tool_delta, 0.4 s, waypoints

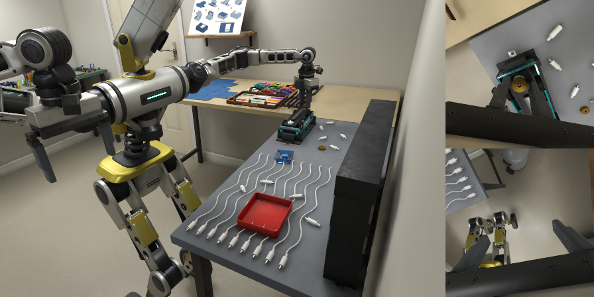R -289 252 483, 0 100 0, -63 0 -78, 110. L 335 415 1212, 1 100 -1, 38 -1 -93, 34. Base. Camera 510, -3 45 89, 100 7 0

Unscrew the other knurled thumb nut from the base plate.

R499501500 L500500501501500511486 B500500500
